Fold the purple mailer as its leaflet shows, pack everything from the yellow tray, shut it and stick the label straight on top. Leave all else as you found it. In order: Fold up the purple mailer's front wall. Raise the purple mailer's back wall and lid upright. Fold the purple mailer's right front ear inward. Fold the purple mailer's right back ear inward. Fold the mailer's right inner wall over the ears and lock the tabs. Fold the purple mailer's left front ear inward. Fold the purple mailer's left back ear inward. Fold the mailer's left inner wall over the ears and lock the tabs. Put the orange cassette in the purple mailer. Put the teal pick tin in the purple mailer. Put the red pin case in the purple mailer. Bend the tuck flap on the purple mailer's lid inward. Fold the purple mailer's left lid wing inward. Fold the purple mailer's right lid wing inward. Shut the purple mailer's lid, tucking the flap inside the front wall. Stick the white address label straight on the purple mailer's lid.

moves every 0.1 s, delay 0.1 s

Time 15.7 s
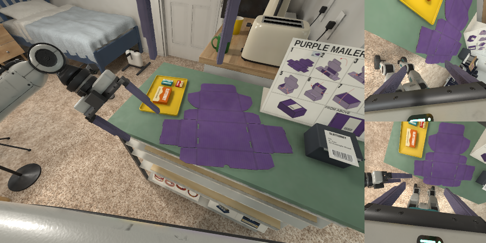C552 R503541324499600500599500487128e563503290 L475595319566574486573442536128e380565273 E508552

L592498472490502491500e544520532
L590493463490504492500e547515532
L585490455490505494500e550509531
L576490448492508498500e551501530
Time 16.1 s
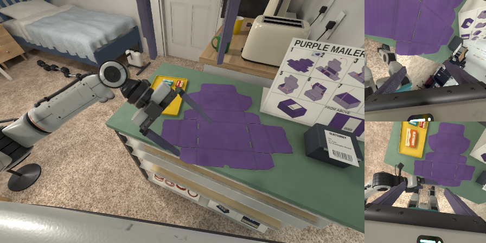C552 R503541324500600500599500487128e563503290 L515594305573562471568440543128e400573288 E508552

L558493448498511504500e551487531
L533499458504513510500e543474530
L512505473508512514500e535465527
L499509486511511516500e529462522
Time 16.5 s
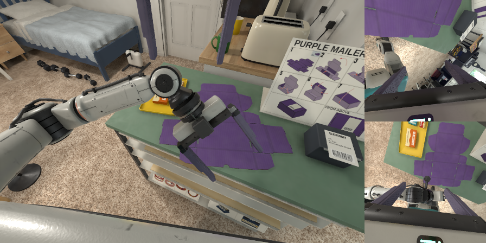C552 R503541324499600500599501487128e562503290 L536592285560568459580448530128e422568302 E508552

L493511493512509517500e527462517
L490511498513508517500e525461514
L488510503513506516500e522461511
L486509507513505515500e521464507
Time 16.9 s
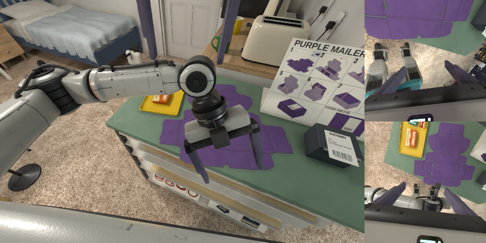C552 R503541324499600500599500487128e563503290 L533597283535588467594466511128e434551310 E508552

L485507510513504514500e518467504
L486505512512503513500e517469502
L487504513511501512500e517472500
L488503513510501510500e514476499
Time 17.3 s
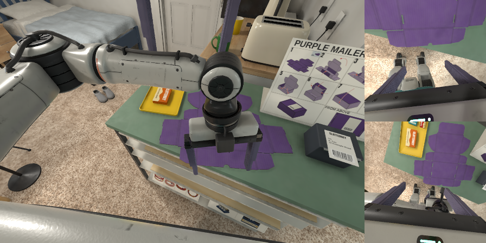C552 R503541324499600500599501487128e563504290 L527600287515598483599485501128e442537312 E508552

L489501512509501509500e510480499
L490500510507500507500e509483498
L493500508506500505500e507486498
L495500505504500503500
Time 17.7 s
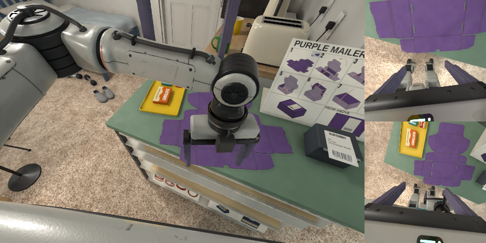C552 R503541324499600500599501487128e563503290 L523601292502600496600498500128e447527311 E508552

L498499503
L499500501500500501500
hold
hold
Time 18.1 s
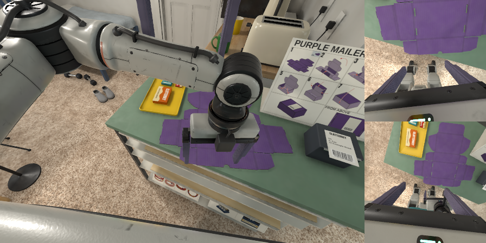C552 R503541324499600500599501487128e563503290 L522600293500600498600500500128e448526311 E508552

hold
R500500501500501501500
R500500504500503503500
R499500507500505506500
R499500509500508509500
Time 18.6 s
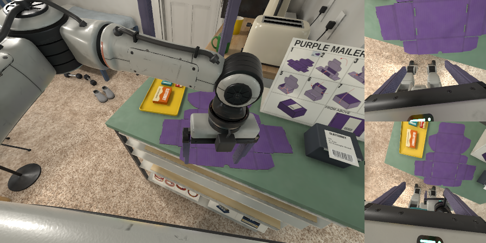C552 R503541325497600500599503485128e564504290 L522600293500600498600500500128e449526311 E508552

R500499512499511512500
R501498516499513514500
R501496519499515516500e524508499
R503494522498518519500e529510498
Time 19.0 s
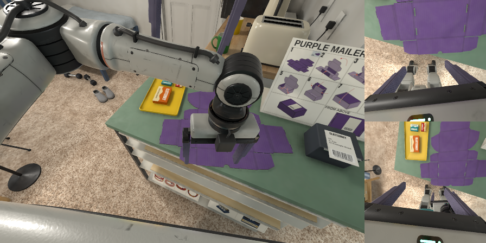C552 R503541330481598501593519470128e571507290 L522600293500600498600500500128e448526311 E508552

R506490526497521521500e531513497
R503488526496521524500e532516496
R489486518494516527500e526516497
R468482502492508528500e516513498
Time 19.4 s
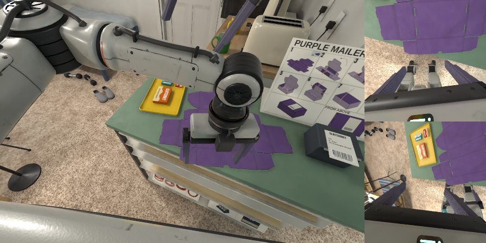C552 R504537341452587507570543443128e583512289 L522600293500600498600500500128e448526311 E508552

R452477489490502529500e508511500
R447472482488500530500e505512501
R451467482486501531500e503512502
R457461486483503532500e504512501
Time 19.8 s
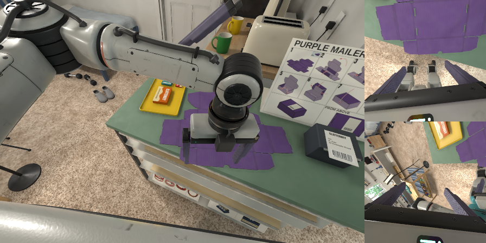C552 R486527338420560500543558431128e588518289 L522601293500600498600500500128e449526311 E508552

R464458493480505532500e504514501
R471457501476508531500e502513502
R480461512473510530500e501514502
R489467523470512528500e502514501
